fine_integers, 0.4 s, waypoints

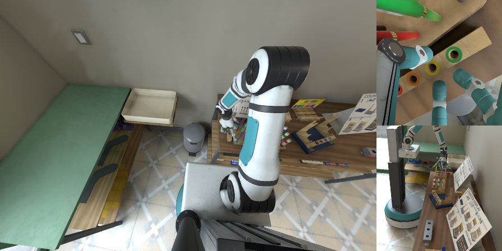R 476 -52 66, -1 -39 -92, 3 92 -39, 35, tips 0 -26 147, 111 -36 131, 15 21 147, -15 21 147, -111 -36 131. Base. Camera 10 194 844, 51 5 -86, 10 -99 0
47645,-5151,6559,-563,-30734,6177,3507,0,-2566,14659,11140,-3584,13060,1499,2062,14657,-1489,2064,14710,-11090,-3581,13106,0,0,0

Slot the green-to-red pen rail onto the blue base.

47643,-5162,3261,-578,-30733,6176,3453,0,-2576,14659,11389,-3676,12791,1453,2056,14658,-1489,2078,14707,-11405,-3679,12779,-3,9,1
